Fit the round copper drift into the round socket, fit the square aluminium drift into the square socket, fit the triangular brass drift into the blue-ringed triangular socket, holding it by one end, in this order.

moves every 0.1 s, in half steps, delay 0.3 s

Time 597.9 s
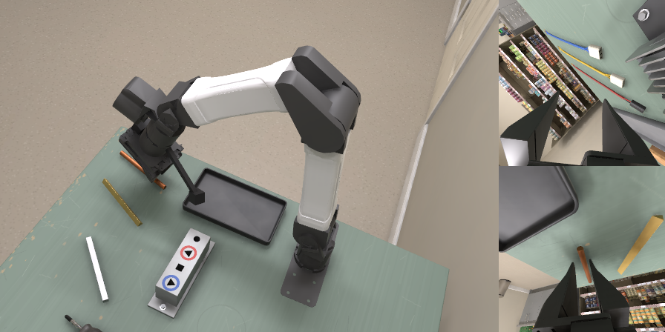C551 R483713403480594526439509421026 L455684237430551550487560421075

R503516508502498498494
hold
hold
R508516507502500496500
hold
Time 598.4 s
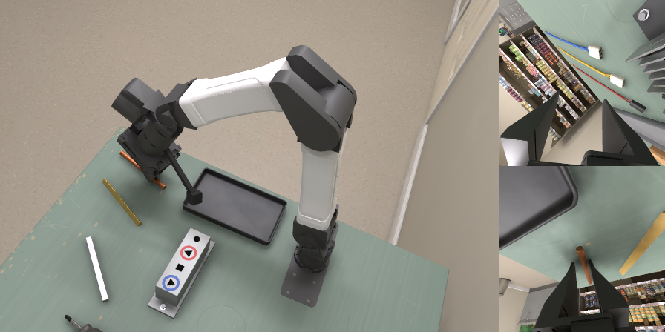C551 R482713404478594527439508421020 L455684237430551550487560421075

R508516505502500496480
hold
hold
hold
hold
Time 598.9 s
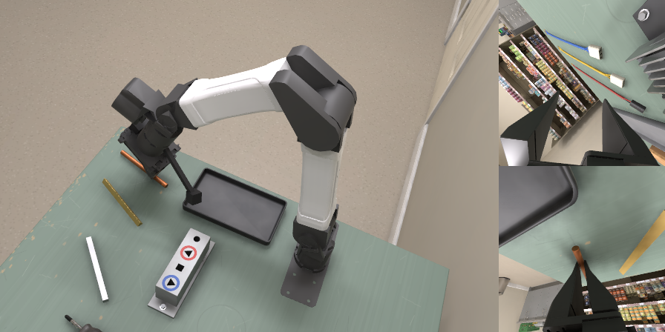C551 R482713404478593528439509421009 L455684237430551550487560421075

hold
R504482506504500498500
R502448506508496501500
R506412498520480497500
R509380489533462494500
R507364481543442487500
R510372473550428478500
R526396470553422464500
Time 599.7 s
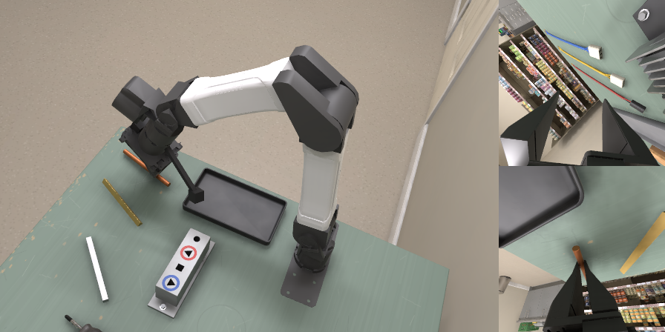C551 R484708404478593530444513419009 L455684237430551550487560421075

R545418467556420450500
R557430466556418442500
R559432466557418440500
R557430468554416442500
R553430468554418442500
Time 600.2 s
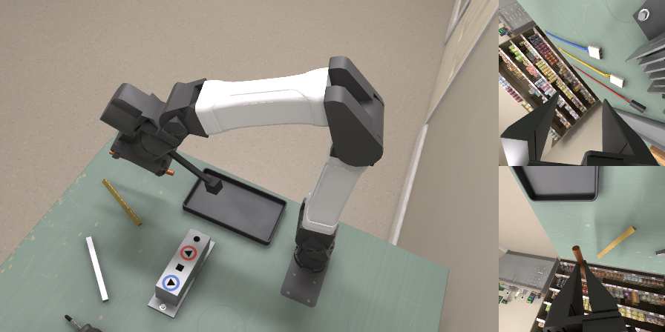C551 R485692394475587543488541410009 L455684237430551550487560421075

R552432470554418442500
R551434468556418442500
R548438470556418442500
R547438467558418442500
R544440471558420442500
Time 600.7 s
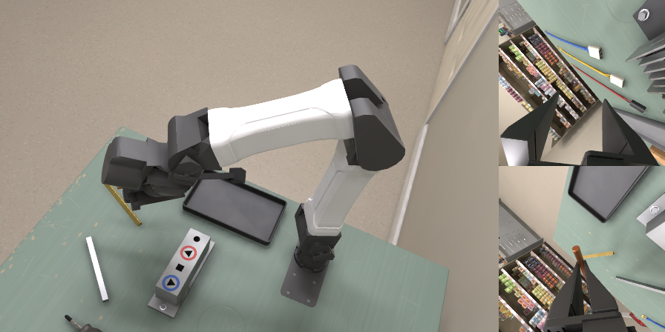C551 R491683384475581553544558432009 L455684237430551550487560421075

R540444471560420442500
R536446473562422442500
R532448472564422445500
R526450474566422445500
R522452476568424445500
